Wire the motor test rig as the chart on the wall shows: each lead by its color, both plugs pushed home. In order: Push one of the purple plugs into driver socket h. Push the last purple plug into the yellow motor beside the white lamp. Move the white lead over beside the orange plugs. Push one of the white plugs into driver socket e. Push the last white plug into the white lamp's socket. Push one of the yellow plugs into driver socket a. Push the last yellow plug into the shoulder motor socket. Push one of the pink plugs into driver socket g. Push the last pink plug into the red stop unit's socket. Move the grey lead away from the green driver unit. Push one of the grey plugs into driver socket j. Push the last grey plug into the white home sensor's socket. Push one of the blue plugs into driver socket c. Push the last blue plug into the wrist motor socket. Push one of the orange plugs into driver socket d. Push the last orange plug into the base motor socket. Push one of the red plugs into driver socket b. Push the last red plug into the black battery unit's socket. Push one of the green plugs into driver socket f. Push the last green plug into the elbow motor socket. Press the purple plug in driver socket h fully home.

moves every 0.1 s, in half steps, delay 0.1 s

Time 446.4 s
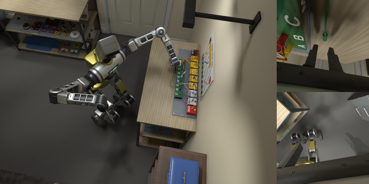C560 R454829390500600500436500423110e384785404 L594899561511577563402500517026e551809566

L501540501
L500524500
hold
hold
L500500500500498500474
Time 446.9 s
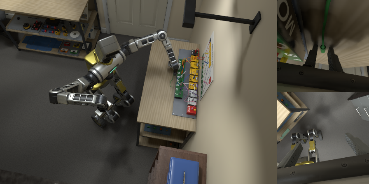C560 R454829390500600500436500423110e384785404 L594908562511576564402500517026e554813562

hold
L500500500500500500500
hold
hold
hold
L501460499490494501500
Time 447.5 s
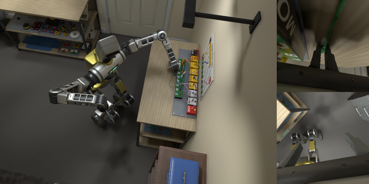C560 R454829390500600500436500423110e384785404 L594908562511576564401500517011e554813562

L504420499479486503500
L506406497466478504500
L509416495459472503500
L516426488455470501500
L525432482453468500500
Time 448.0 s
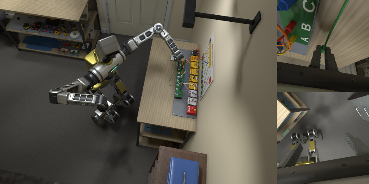C560 R454829390500600500436500423110e384785404 L596890561502589546400500502011e546808577

L538440476453468497500
L546448471455470493500
L555458465455470490500
L561466463455470487500
L565474458455470484500
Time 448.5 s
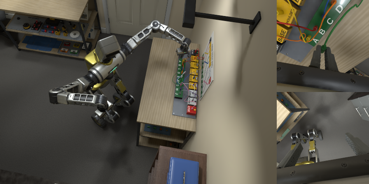C560 R454829390500600500436500423110e384785404 L604876555498600509403500477011e542810583

L567478457455468481500
L568484459458468479500
L569490457460470477500
L570498454460470474500
L568510456460468472500
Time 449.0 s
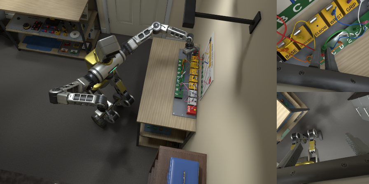C560 R454829390500600500436500423110e384785404 L624870543519593468415500448011e544813581

L559530461463470469500
L549548468466470469500
L530566480471474472500
L515570489480480478500
L504548496488490487500
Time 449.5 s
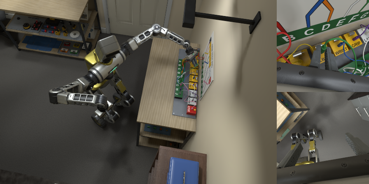C560 R454829390500600500436500423110e384785404 L638877534550572452430500428011e544821584

hold
hold
L499500499
hold
L495512494499500499500
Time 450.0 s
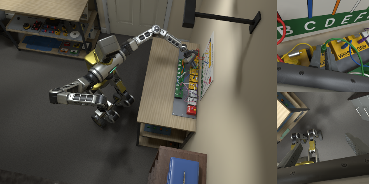C560 R454829390500600500436500423110e384785404 L639885534558564450435500424011e544824585

L492522488499500496500e502496496
L492528491
L497524497499500499500
L499524499
L501524501
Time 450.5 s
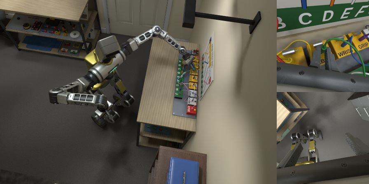C560 R454829390500600500436500423110e384785404 L638890532559563450435500424011e544825584

L500524500
L499534499
L499532499
hold
hold
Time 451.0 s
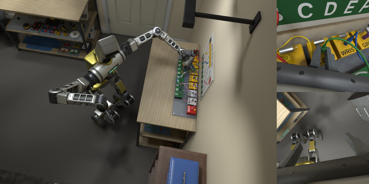C560 R453829390500600500436500423110e384785404 L638893532561561449436500423011e546826583

hold
L499508499
L497500500
L499496499
hold
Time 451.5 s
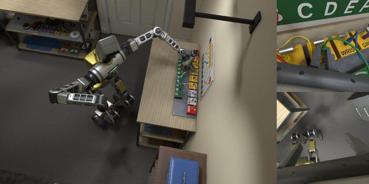C560 R454829390500600500436500423110e384785404 L638893532560562450436500423011e546825583

hold
L499496499500500500514
hold
hold
hold
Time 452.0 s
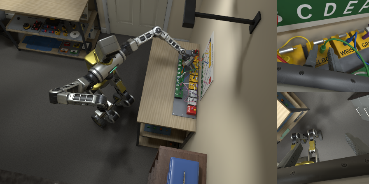C560 R454829390500600500436500423110e384785404 L638893532560563450436501424025e546824582

L497500503
L491490508
L484480515
L481476518
L479476519e475498532
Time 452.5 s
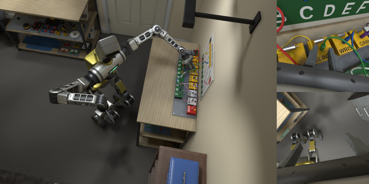C560 R454829390500600500436500423110e384785404 L635890534560563450436500424025e544823585

L481476518e473506533
L481478515
L483480511499500499500
L484482509
L487482512499498499500
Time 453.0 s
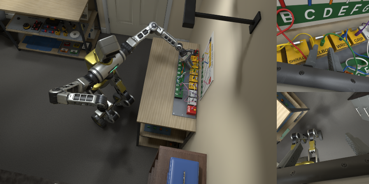C560 R454829390500600500436500423110e384785403 L630885538560562450436500424025e537822592

L485482514499498499500
L485482514499500499500
L485482514499500499500
L485482514499498499500
L485480514499498499500
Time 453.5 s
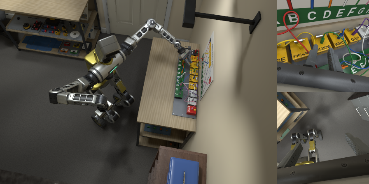C560 R454829390500600500436500423110e384785403 L627880541561561450436500423025e533816595

L476478512495498494500
L460474513491494487500
L449472515488488484500
L444476516486488483500
L442492511486490483500
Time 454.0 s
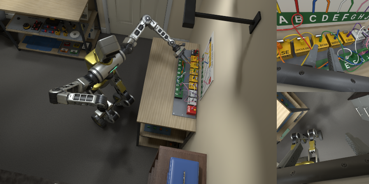C560 R454829390500600500436500423110e384785403 L618874545569552450441501420025e523812601

L440506503489490483500
L441512501489490483500e444536531
L430516505488488481500e444532525
L411526507485484475500e438536525
L398534508483482470500e447538519
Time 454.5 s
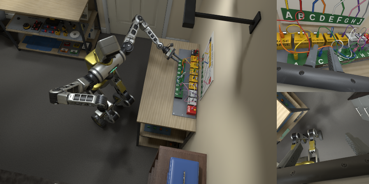C560 R454829390500600500436500423110e384785404 L599875547583532454451501413025e507821611

L398542508483482467500
L403542508484484468500
L413538510488488476500e534518493
L432530512492492483500e553506486
L464518509497496491500e540502487
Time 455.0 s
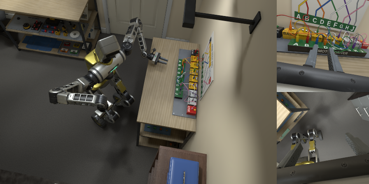C560 R454828390500600500436500423110e384785404 L574884549593502464464500407025e502829613

Le519500494
hold
L501502501
L510498493503498503500
Re500502500 L529490476504494507500e527494491
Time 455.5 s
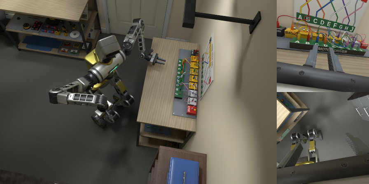C560 R454829390500600500436500423110e384785404 L571886549594500466466500406025e507829611

Re501502499 L548480452505492512500e552490479
Re503502497 L559476429506488519500e568496470
L558474413506484524500e573514464
L549478400506482527500
L539484392506482530500
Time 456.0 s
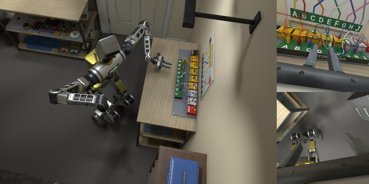C560 R454829390500600500436500423110e384785403 L583881535596514474474500403025e521829606

L527496388506482533500
L518502385506480533500
L510508384506478533500
L503516383504478534500
L497528385501478537500
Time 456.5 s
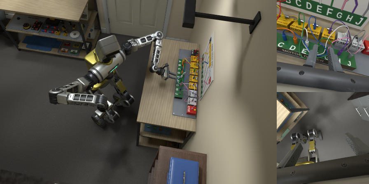C560 R454829390500600500436500423110e384785403 L591879505591541492492500400025e549833577

L501542401499480534500
L521554434499484528500
L534552469499490520500
L524530491
L507510499
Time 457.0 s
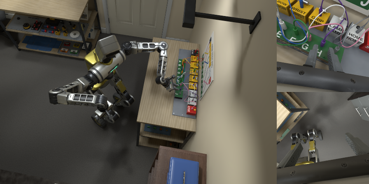C560 R454829390500600500436500423110e384785403 L596891484576564507508501400025e558836550

hold
hold
hold
L517512503
L531524504
L531526504
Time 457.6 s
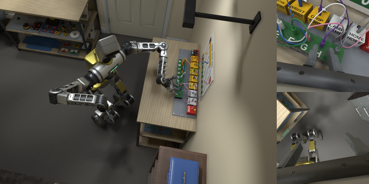C560 R454829390500600500436500423110e384785403 L597892484577564506508500400025e558837550

L521518502500500500500
hold
L503502500
hold
hold
L500500500500500500474
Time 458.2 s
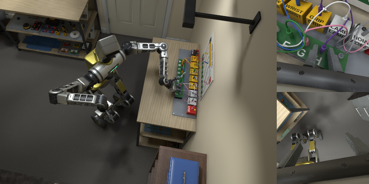C560 R454829390500600500436500423110e384785403 L602896485576564506508500400025e558838550

hold
hold
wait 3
L500506500
L500512500
L500518500
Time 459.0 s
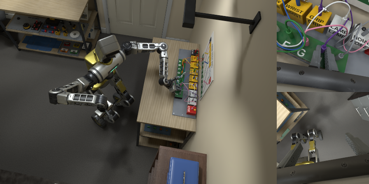C560 R454829390500600500436500423110e384785403 L602896485577564506508500400011e558838550

L500522500
L500522500
hold
hold
L500510500
L500498500
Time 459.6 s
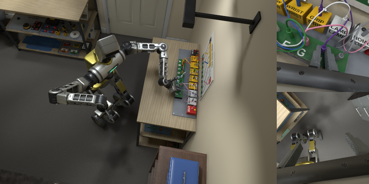C560 R453829390500600500436500423110e384785403 L602896485578562507509500400011e558839549

L500496500
hold
hold
hold
L500496500500500500514
hold
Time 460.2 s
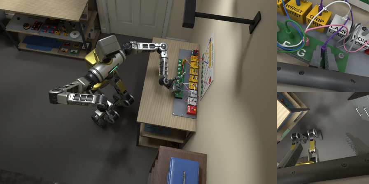C560 R454829390500600500436500423110e384785403 L602896485576564506508500400011e558838550

hold
hold
Le499512501
L499500499e496530507
Le493542510
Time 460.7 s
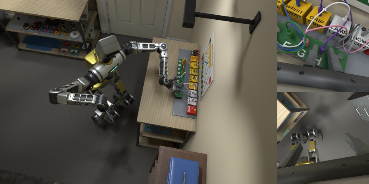C560 R454829390500600500436500423110e384785403 L602895485576564506508500400025e558839550

Le490548510
Le487550509
Le486550508
Le484550504
Le483550502
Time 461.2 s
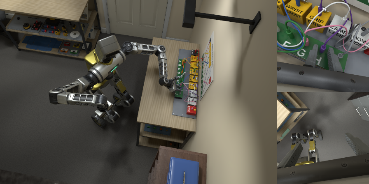C560 R454829390500600500436500423110e384785403 L602895484576565506508500400025e555851552

Le480550502
Le477550499
Le476552495
Le473552492
Le471552489
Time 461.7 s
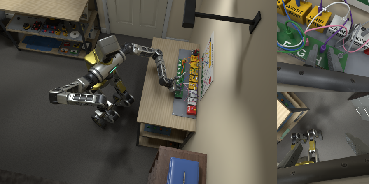C560 R454829390500600500436500423110e384785403 L602895484576565506508500400025e550864552

Le468552486
Le465552483
Le463552480
Le460550474
Le457548472
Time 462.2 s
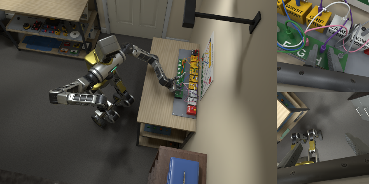C560 R454829390500600500436500423110e384785403 L602895484576565506508500400025e541878548

Le456546467
Le452542463
L500500500e451540459
Le449534454
Le449532451
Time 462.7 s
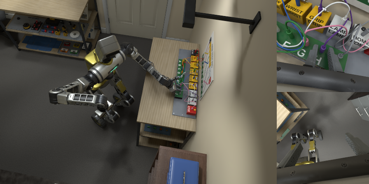C560 R454829390500600500436500423110e384785403 L602895484576565506508500400025e529890539

Le447526449
L485484498e458518457
L460460499e475508474
L442442496500500492500
L435436495501502480500
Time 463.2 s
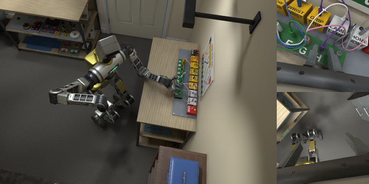C560 R454829390500600500436500423110e384785403 L598892484576564506508500400025e518896528

L434454499501504469500
L435482506503506462500
L436508510503506459500
L436524510502506458500
L435528509500508462500
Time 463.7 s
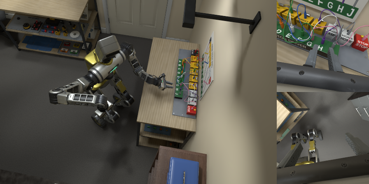C560 R454829390500600500436500423110e384785403 L581883485591541504504500400025e508901538

L433520507500506467500
L450510505499504479500
L479504503
hold
L500500500500500500500
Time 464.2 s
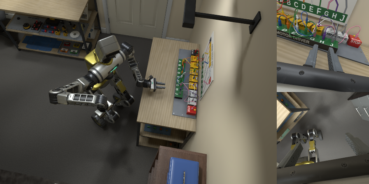C560 R454829390500600500436500423110e384785403 L567887487598518499499500400025e498902553

hold
L500500500
hold
hold
hold
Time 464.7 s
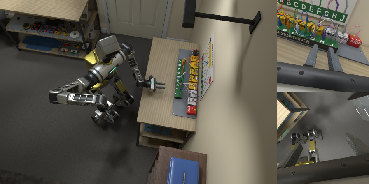C560 R454829390500600500436500423110e384785403 L567887487598518499499500400025e498902553

hold
hold
hold
hold
hold
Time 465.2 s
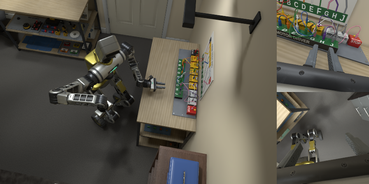C560 R454829390500600500436500423110e384785403 L567887487598518499499500400025e498902553

done
